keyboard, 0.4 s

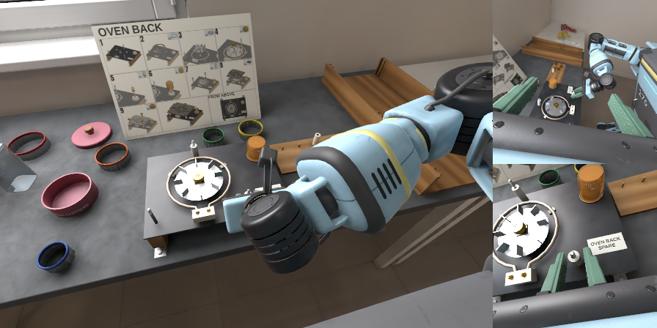R 4 405 265, -16 71 68, 97 1 23, 27. L -296 64 234, 92 33 24, 25 0 -97, 110. Base. Head -14 49. Camera 1284, 0 75 66, 100 0 0

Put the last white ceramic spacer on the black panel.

R> d27 r48 w31
